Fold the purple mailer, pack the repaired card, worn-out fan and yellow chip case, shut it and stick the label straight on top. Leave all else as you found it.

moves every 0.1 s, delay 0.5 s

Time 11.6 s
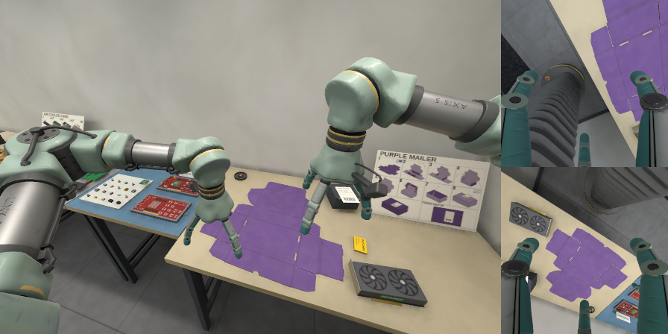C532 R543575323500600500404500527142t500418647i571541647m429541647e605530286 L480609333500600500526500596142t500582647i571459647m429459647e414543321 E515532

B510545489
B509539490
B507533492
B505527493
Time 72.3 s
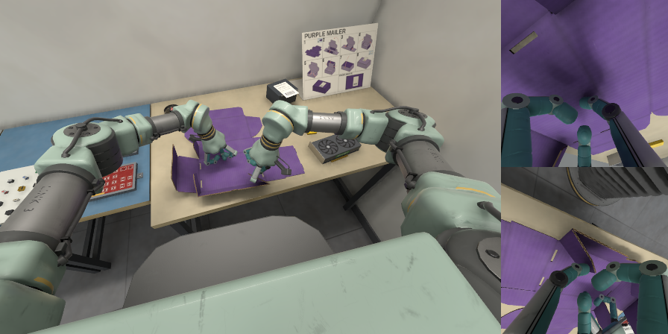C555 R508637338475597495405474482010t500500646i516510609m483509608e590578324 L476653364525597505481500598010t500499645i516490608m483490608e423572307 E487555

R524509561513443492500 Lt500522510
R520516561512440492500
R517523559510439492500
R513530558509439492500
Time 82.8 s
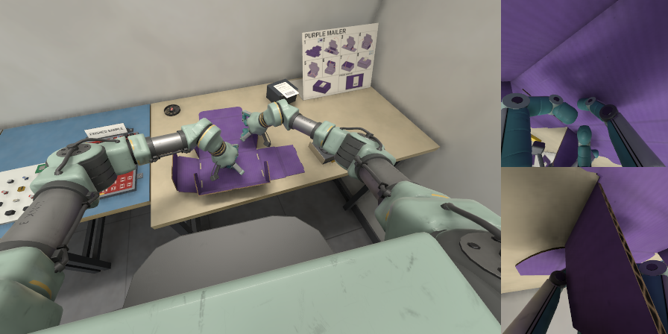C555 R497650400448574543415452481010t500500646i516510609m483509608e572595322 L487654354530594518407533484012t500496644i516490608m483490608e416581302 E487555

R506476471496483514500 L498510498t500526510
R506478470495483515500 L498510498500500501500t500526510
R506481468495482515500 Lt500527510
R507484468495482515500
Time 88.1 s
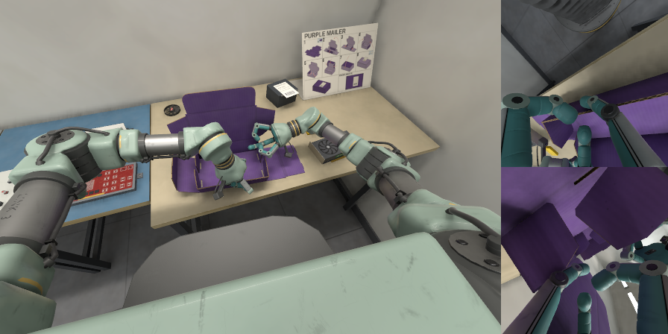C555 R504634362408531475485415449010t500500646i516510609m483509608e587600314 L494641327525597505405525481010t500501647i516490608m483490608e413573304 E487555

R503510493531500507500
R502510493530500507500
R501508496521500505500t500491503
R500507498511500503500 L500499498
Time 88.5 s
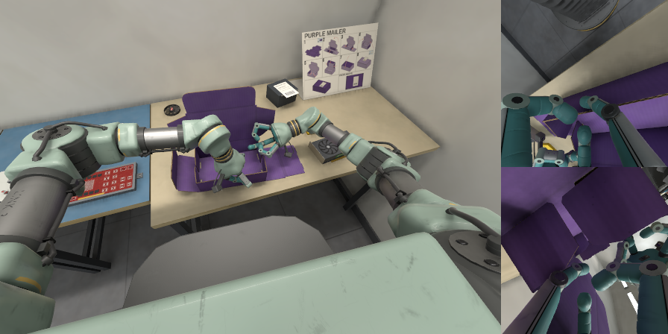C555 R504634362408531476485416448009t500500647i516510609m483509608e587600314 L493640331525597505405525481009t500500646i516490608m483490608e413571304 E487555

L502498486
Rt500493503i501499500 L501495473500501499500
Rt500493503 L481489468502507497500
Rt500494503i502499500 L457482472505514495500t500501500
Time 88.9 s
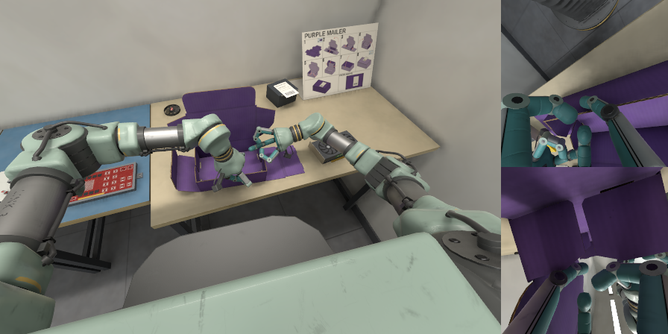C555 R505635361406532486490436423011t500498647i516510609m483509608e592603308 L493639331525597505405526481009t500500647i516490608m483490608e413571304 E487555

Rt500494502 L436477478508519493500
Rt500495502i502499501 L428476479509521492500e424481449
L427476479509521492500e427478442
Ri503499501 L428475480509521493500
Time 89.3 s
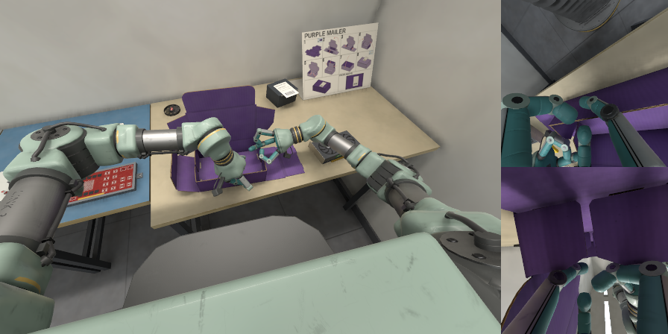C555 R505635360406531488490441420010t500498647i515510608m483509608e593604306 L494639326525597505405526482010t500499647i516490608m483490608e413571304 E487555

Rt500495502i503499501 L429476482510520493500
L429477487511520493500
Ri503499502 L428480498512520493500
Rt500496502 L427483510512520493500
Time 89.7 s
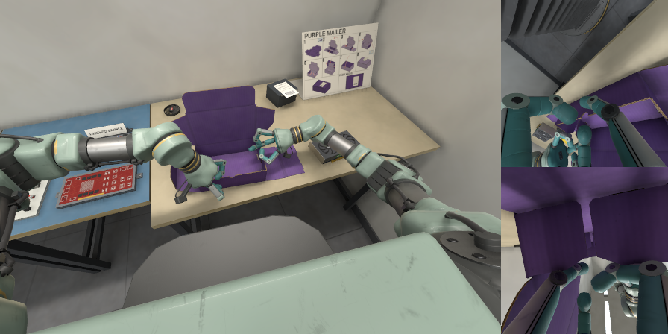C555 R505635361406531488490441420010t500499647i515510607m483509608e594604307 L474632319534594507406534504009t500500647i516490608m483490608e392567293 E487555

L427486520513520493500
L429488526513520493500
L436496535515520493500
Rt500497501i504499502 L444504544516520493500
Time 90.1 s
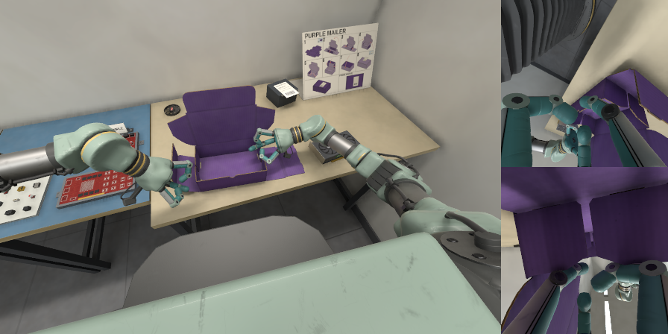C555 R505635361406531488490441420010t500499647i516509607m483509608e594604307 L451624314544590509413539529009t500500647i516490608m483490608e371560271 E487555

L455515553516520494500
L466521557516518495500
L480518542511513497500
L491510523
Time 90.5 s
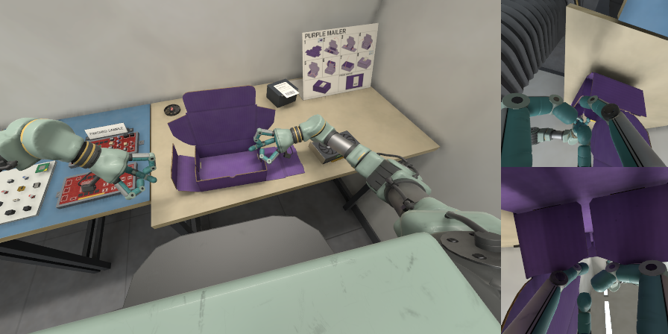C555 R505635361406532488490441420010t500499647i516509608m483509608e594604307 L427620321553584511426540553009t500500647i516490608m483490608e363558254 E487555

L498503507503502500500
hold
R501505497 L501499499
hold
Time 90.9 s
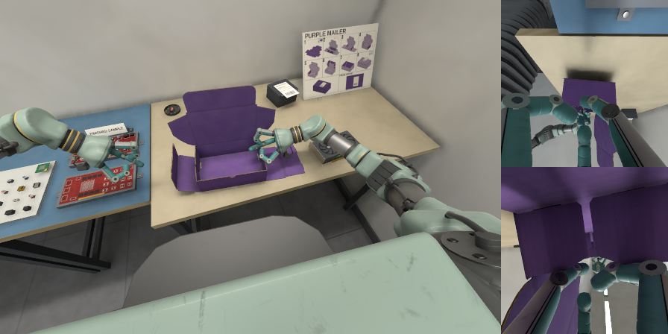C555 R505635361406532488490441420009t500500647i516509608m483509608e594604307 L412624338562577512443535574009t500500647i516490608m483490608e366562260 E487555

Lt500504502i501500504m499500504
Lt500524507i508495521m492495521
Lt500550508i529483537m471483537
Lt500568500i543475533m457475533
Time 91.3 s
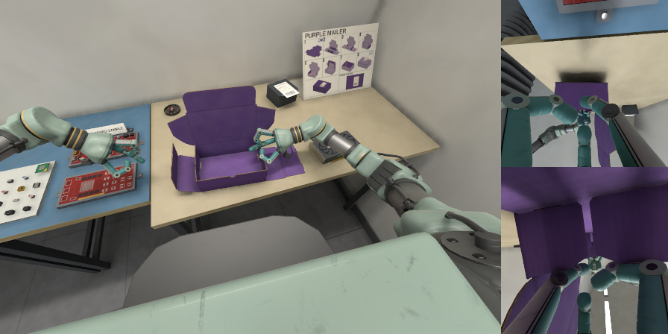C555 R505635361406532488490441420009t500500647i516509608m483509608e594604307 L411626341563576513446532577009t500500647i516490608m483490608e369564265 E487555

Ri503500501 Lt500559493i546474517m454474517
hold
Li515492499m485492499
Li505497499m495497499
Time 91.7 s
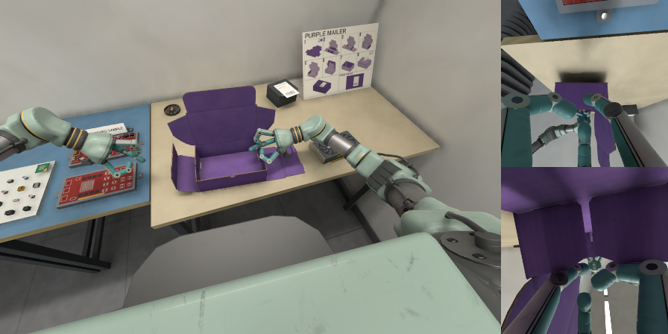C555 R505635360406532488490441420009t500500647i516509608m483509608e594604306 L411626341563576513445532577024t500514651i520488621m480488621e369564265 E487555

Rt500497501i503500502
Lt500496500i496502500m503502500
Lt500479506i481511506m510505503
Lt500472507i481511506m510506503
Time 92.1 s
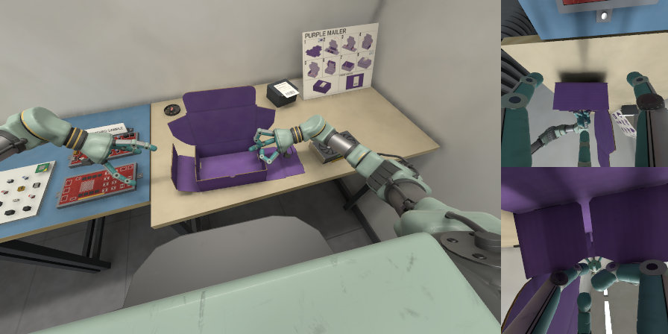C555 R505635360406532488491441420009t500500647i517509608m483509608e594604306 L411626341563576513445532577142t500580648i568461647m432461647e369564265 E487555

Lt500472505i481511504m510506502
Rt500496502 Lt500479502i481511502m508505501
Lt500486500i481511501m507504500
Lt500489499i484509499m507504500
Lt500492498i488507498m507504499
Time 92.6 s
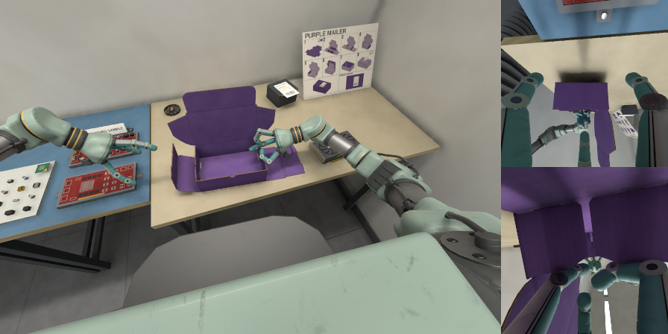C555 R505635360406531488491441420009t500500646i516509608m483509608e594604306 L411626341563576513445532577129t500570650i562465650m434462648e369564265 E487555

Lt500491497i492504498m506503499
Lt500490496i493504497m506503499
Lt500490495i494503497m506503498
Li495503497m506503498
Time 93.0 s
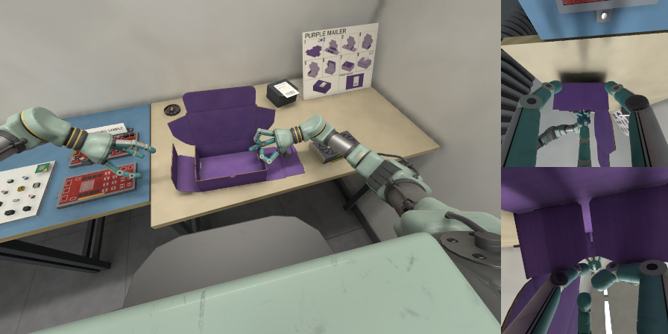C555 R505635360406531488491441420009t500500647i516509608m483509608e594604306 L411626341563576513445532577086t500544653i539478653m444468650e369564265 E487555

Li496502497m505503498
hold
hold
hold
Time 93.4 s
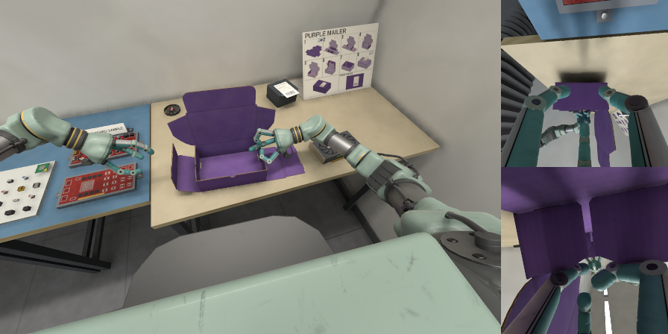C555 R505635360406531488491441420009t500500647i516509608m483509608e594604306 L411626341563576513445532577063t500532650i528484650m452472648e369564265 E487555

hold
L502499499
Ri503500501
Rt500497501
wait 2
L506513503501501496500
L511527507501502492500
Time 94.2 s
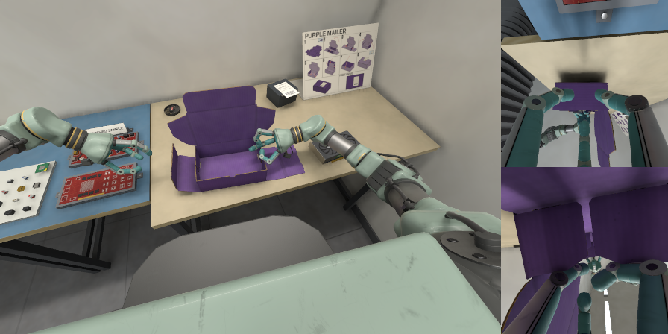C555 R505635360406531488491441420009t500500647i516509608m483509608e594604306 L411626341563576513445532577051t500527647i523487646m458476646e369564265 E487555

L515540508501502490500
L517541508502501491500
L522533506
Rt500496502i502500502 L529521505501500497500
L533505505
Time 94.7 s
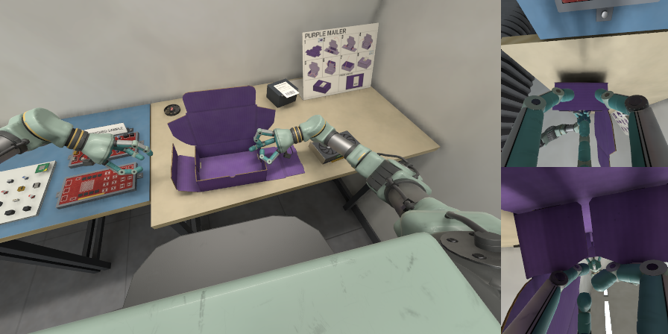C555 R505635361406532488490441420009t500500646i517510608m483509608e594604307 L412628342565575513446533578051t500527647i523487646m458476646e369565265 E487555

L536496505500500498500
L536491506501500498500e507500511
L538491507501500497500m499500501
Ri502499501 L541494507m499499501
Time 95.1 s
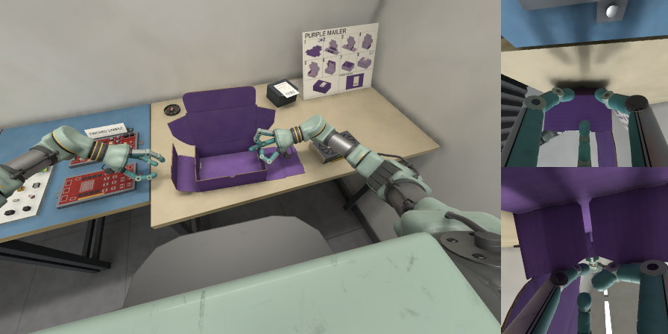C555 R505635360406532488490441420010t500500646i517510608m483509608e594604306 L418641344572569513451537579051t500527647i523487646m458476646e374575270 E487555

L542496507500500501500m498499501
L541494507497500513500
L538490506495500526500
Ri502499500 L535488506493500536500
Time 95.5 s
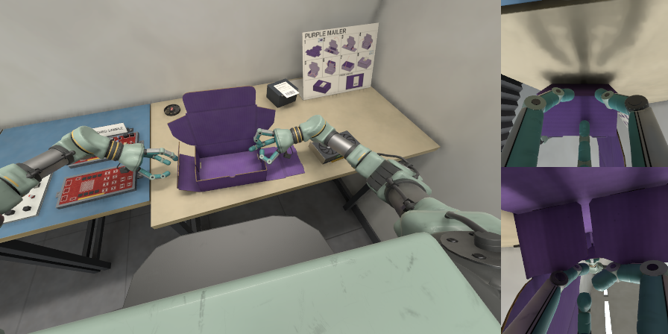C555 R505635360406531488490441420010t500500647i517510609m483509608e594604306 L429640346573567513452537579051t500527647i523487646m458476646e377577272 E487555

L532490505493500538500m501500499
L524499504495500532500t500499500i500500501
Ri502498501 L515509503496500525500
L507518501497500520500t500498500i499500501m501501500
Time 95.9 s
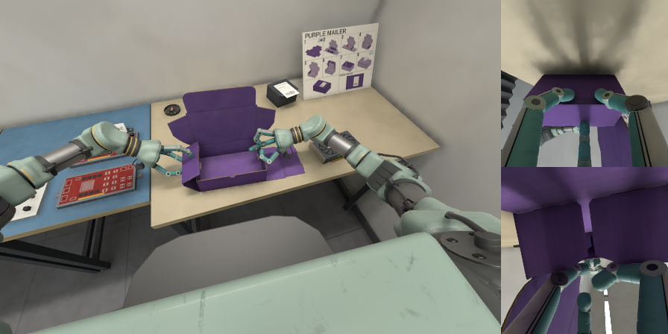C555 R505635360406531488490441420010t500500647i516510609m483509608e594604306 L442639349569571512450536579052t500527647i523487646m457475647e380577277 E487555

L504520500496500519500i499500500m502502501
L502515500498500514500m502502501
Lt500501500i500500499m503502501
Lt500502500
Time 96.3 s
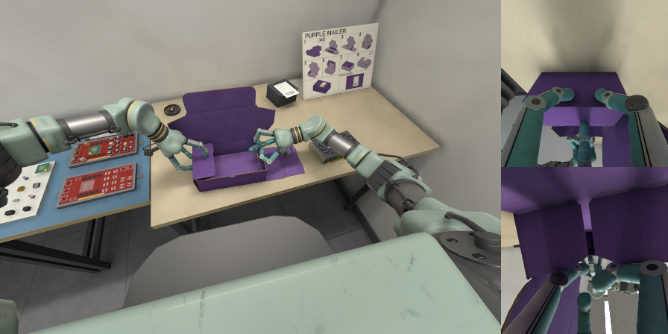C555 R505635360406531488491441420009t500500647i516510608m483509608e593604306 L451637350537593506439519577053t500527647i523487647m457475646e389561291 E487555

Ri503500501 Lt500503500m501501500
Lt500503500m499500500
L500500499t500501500m497499499
Lt500499500m496498499
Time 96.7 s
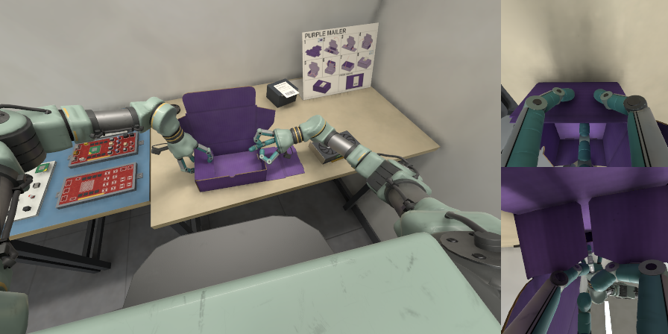C555 R505635360406531488491441420009t500500647i516509608m483509608e594604306 L452643351518598503437509577050t500525647i523487647m458476647e399558299 E487555

Lt500494500i495502500m514508500
Ri503500502 Li492504500m513507501
Lt500491499i490504500
Lt500489498i489504499
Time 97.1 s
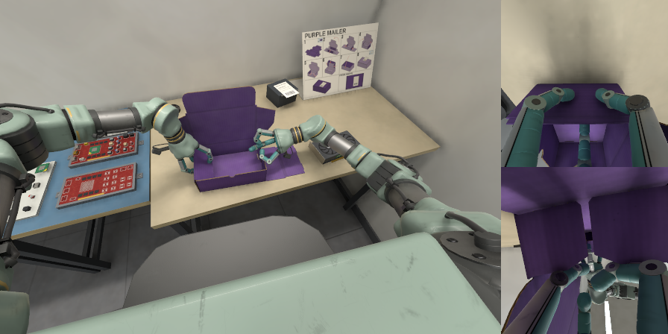C555 R505635360406531488491441420009t500500647i516509608m483509608e594604306 L452644351517598503436508577052t500528647i523487646m459477647e400557299 E487555

Lt500488498i490503498
Lt500491498i492501497
Lt500496498i497498497
Lt500501498i503494498
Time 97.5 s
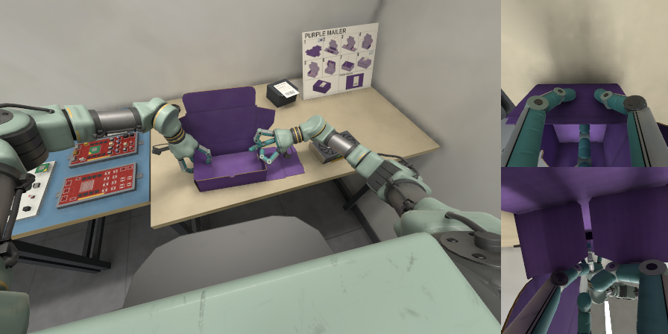C555 R505635360406531488491441420009t500500647i516509608m483509608e594604306 L452644350517599503436508577044t500525647i521489647m465480648e400557299 E487555

Ri503501502
Lt500506501i504498501
Lt500509502i505499502
Lt500510503i505500503
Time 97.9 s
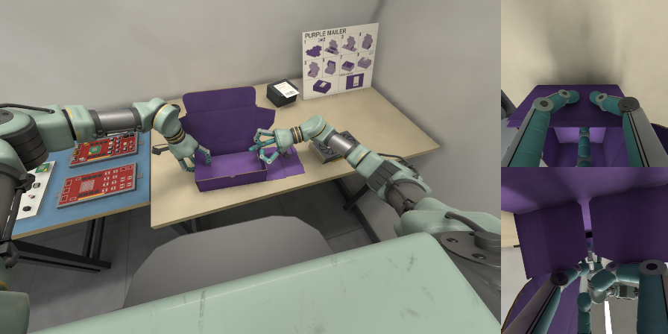C555 R505635360406531488491441420009t500500647i516509608m483509608e594604306 L452644350517599503436508577034t500518647i516491647m466480648e400557299 E487555

Lt500509502i503500502
Lt500503501i500500501
Ri502499501 Lt500495500i496501500
L500503499499500505500t500488498i493501498
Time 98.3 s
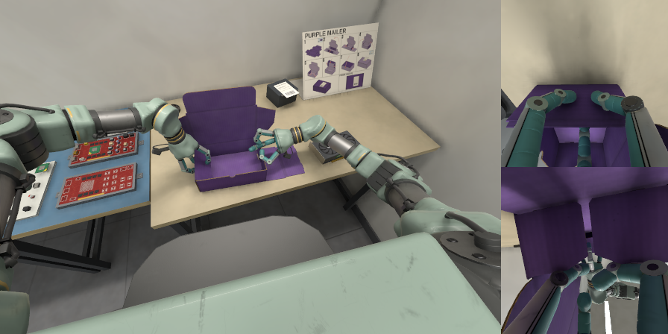C555 R505635360406531488491441420010t500500647i517510609m483509608e594604306 L452644350517599503436508577039t500522646i520488646m467481648e400558299 E487555

L502506499498500510500t500482495i490501496
L503506500498500511500t500481493i491499496
Rt500496501 L502503500t500486493i494499496
Ri502499500 Lt500493495i497499497
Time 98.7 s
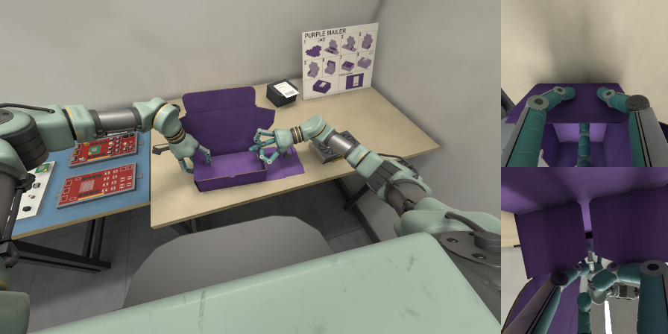C555 R505635360406531488491441420010t500500647i517510609m483509608e594604306 L452644350517598503436508577046t500530648i524488648m469482647e400557299 E487555

Lt500502498i502500499
L502499499500500500500
Ri501499501
Lt500512506i503500503
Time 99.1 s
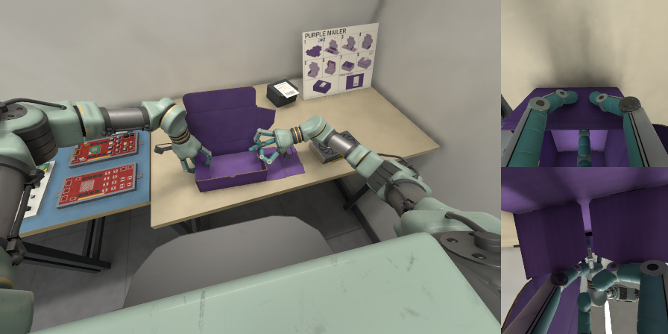C555 R505635360406531488491441420010t500500647i517510609m483509608e594604306 L452646351508600502436504576032t500516645i516488646m469481647e404556302 E487555

Rt500495502 Lt500516507m510506499
Rt500495503 L500499500t500516507m509505502
Lt500506503
Lt500495499
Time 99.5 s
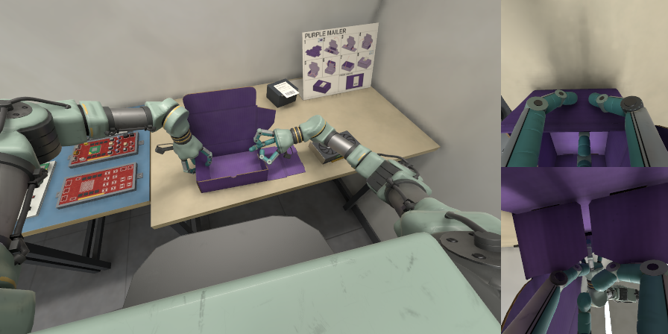C555 R505635360406531488490441420010t500500646i517510608m483509608e594604306 L452646350507600501436503576032t500516643i517488644m469482647e406556303 E487555

Lt500491497
Li499501499
Rt500497501 Lt500496498i499500500
hold
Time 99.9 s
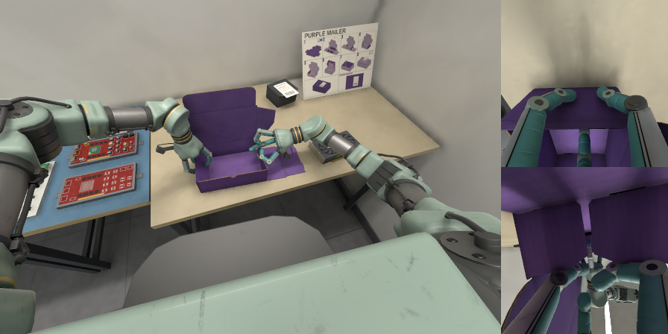C555 R505635360406531488491441420009t500500647i516510608m483509608e593604306 L453646350507600501436503576042t500532650i520488647m473484649e406556303 E487555

Lt500498499
Rt500497501 Lt500497499
Lt500497498
Ri502499500 Lt500497498
hold
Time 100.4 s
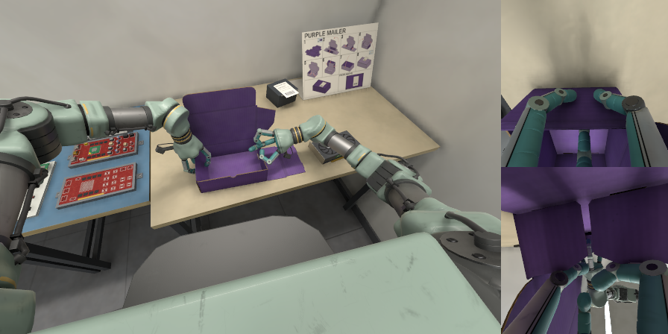C555 R505635360406531488491441420010t500499647i516510608m483509608e593604306 L452646351507600501436503576035t500524647i520489647m474484650e405556303 E487555

hold
Lt500500501m509506497
Lm511507499
Lt500501502
Lt500502502
hold
Lt500502500i500500499
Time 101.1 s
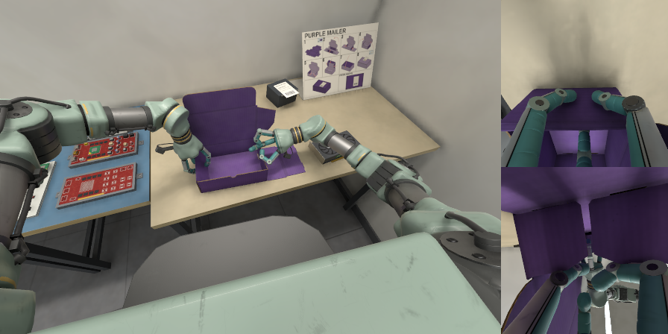C555 R505635360406531488491441420009t500500647i517510608m483509608e593604306 L452646350507600501436504576033t500521645i519488647m474484650e405556303 E487555

Ri501499501 Lt500501499
hold
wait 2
L499504499499500504500
L499507499498500507500
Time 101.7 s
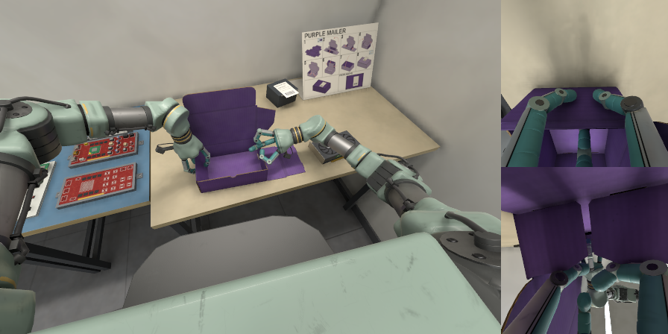C555 R505635360406531488491441420009t500500647i517510608m483509608e593604306 L453646351507600501436504576033t500524648i520489647m476486652e405556303 E487555

L499507500499500508500
L499506499499500505500
Ri502499501
hold
hold
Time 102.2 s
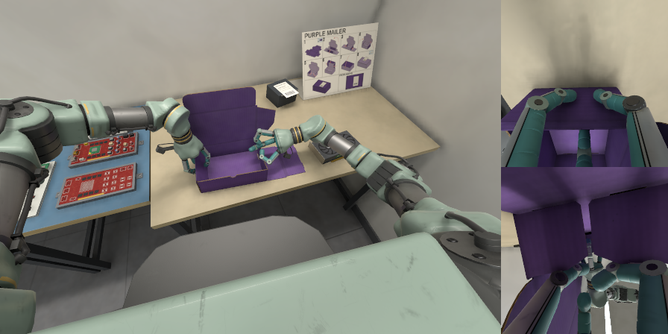C555 R505635360406531488491441420009t500500647i516510608m483509608e593604306 L453646351506600501436503576033t500524647i520489646m477486651e406556303 E487555

hold
Lt500497500i499500501m511507496
Lt500495499i499499501m516510494
Rt500497501 Lt500493498
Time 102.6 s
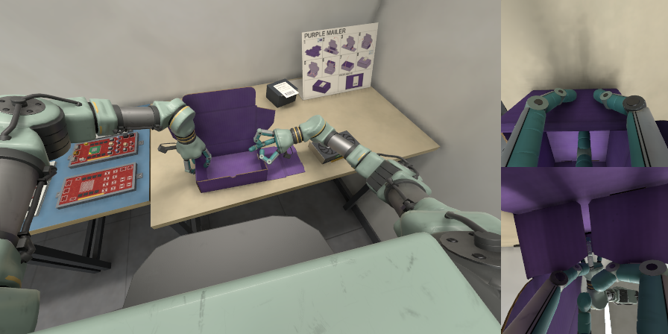C555 R505635360406531488491441420009t500500647i516509608m483509608e593604306 L453647351501600500435500576032t500524647i520489646m479487651e409556305 E487555

Li498499501
Lt500493497
Li497499500
Li497500498
hold
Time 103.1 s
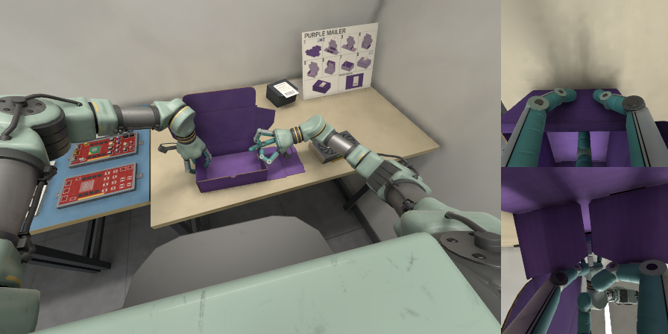C555 R505635360406531488491441420009t500500647i516509608m483509608e593604306 L453647351501600500435500576031t500524647i520489647m480487650e409556305 E487555

Rt500496502
hold
hold
Lt500503501i501501500m515510494
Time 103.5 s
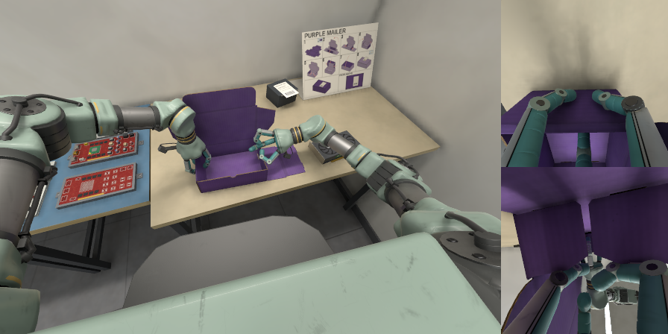C555 R505635360406531488491441420010t500500646i516509608m483509608e593604306 L453647351500600500435500576029t500522646i520488648m481487650e409556305 E487555

Lt500504502m517511492
Lt500504502i501501500
Lm516510492
Lt500499500i499499499
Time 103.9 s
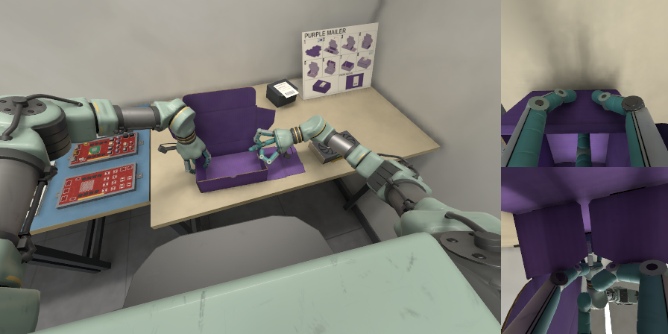C555 R505635360406531488491441420009t500500647i516509608m483509608e593604306 L453647351500600500435500576028t500521646i519488647m481487650e409556305 E487555

Lt500497499i498497500
L497501499t500494498i498496500
Rt500497502
hold
hold
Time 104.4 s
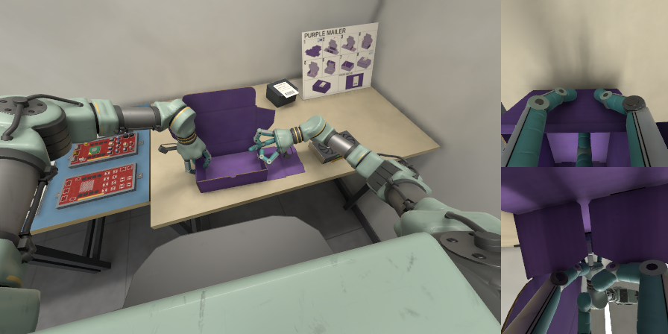C555 R505635360406531488491441420009t500500647i516509608m483509608e593604306 L453647351500600500435500576030t500526648i521490647m482490650e409556305 E487555

R494484491508498500500t500498501
R487466483519495498500
R475459468535489496500t500500499
R465466458548484493500t500502499i499501500 Lt500499499i499501500
